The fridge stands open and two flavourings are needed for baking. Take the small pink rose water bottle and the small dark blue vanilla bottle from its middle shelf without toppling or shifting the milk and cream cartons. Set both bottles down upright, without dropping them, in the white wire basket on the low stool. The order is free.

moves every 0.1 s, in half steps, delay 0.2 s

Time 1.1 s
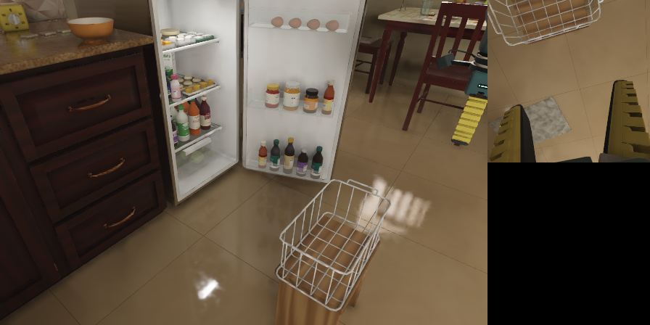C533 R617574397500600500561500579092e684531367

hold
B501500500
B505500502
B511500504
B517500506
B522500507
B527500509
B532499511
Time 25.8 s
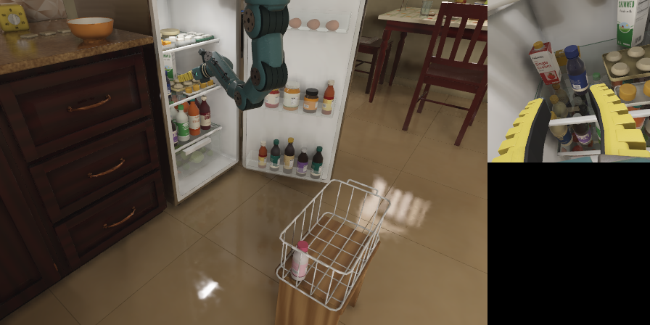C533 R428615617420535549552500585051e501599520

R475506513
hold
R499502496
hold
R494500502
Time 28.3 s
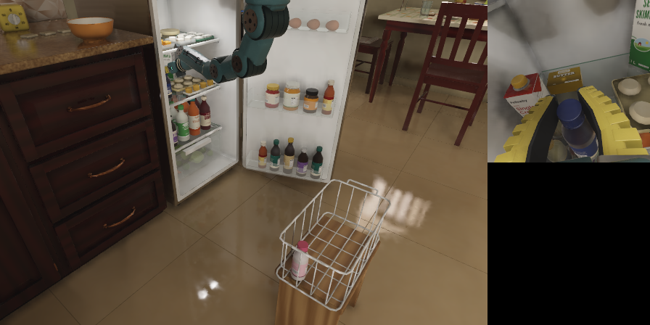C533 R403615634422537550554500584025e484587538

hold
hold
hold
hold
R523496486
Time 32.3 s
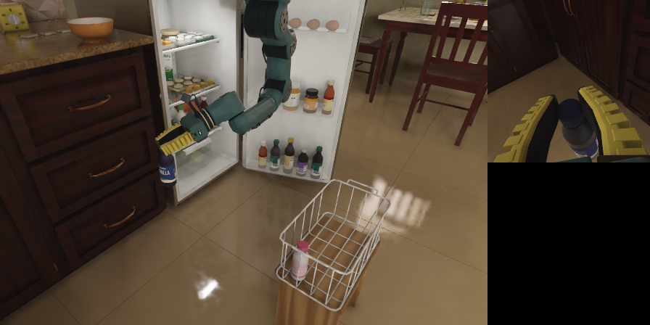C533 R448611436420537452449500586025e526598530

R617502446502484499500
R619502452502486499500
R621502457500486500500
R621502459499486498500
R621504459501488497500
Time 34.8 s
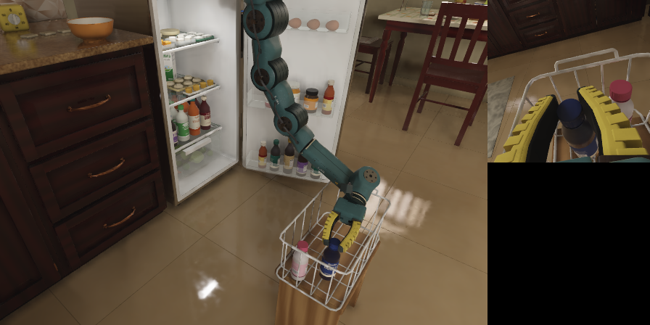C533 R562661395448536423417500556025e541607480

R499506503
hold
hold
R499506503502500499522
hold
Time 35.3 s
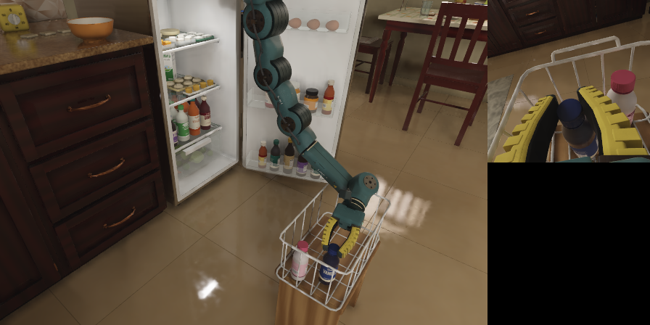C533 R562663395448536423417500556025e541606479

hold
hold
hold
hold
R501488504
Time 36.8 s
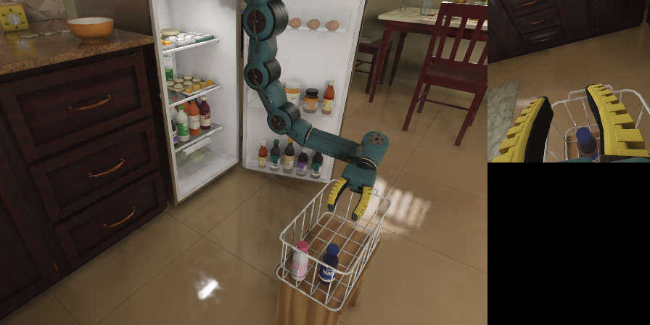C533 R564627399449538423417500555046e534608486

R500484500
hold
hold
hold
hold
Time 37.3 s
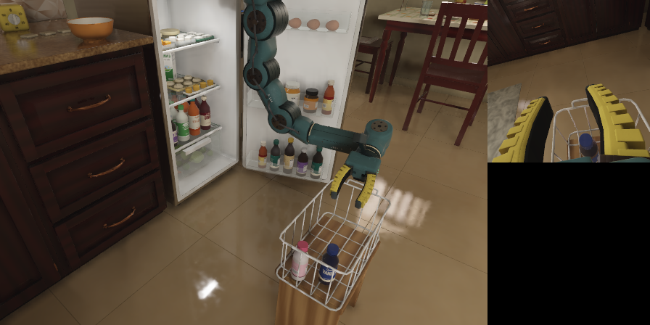C533 R565622400448537423417500555046e534607486

hold
hold
hold
hold
hold
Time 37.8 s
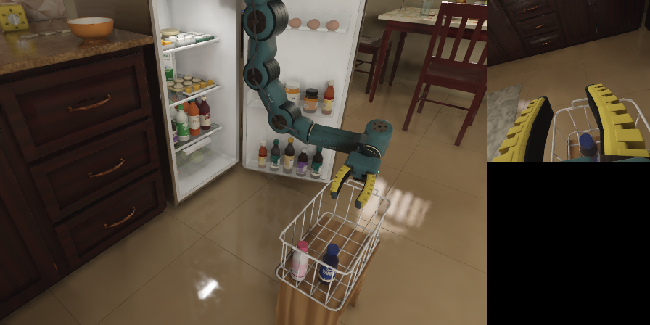C533 R565622400448537423417500556046e534607486

done
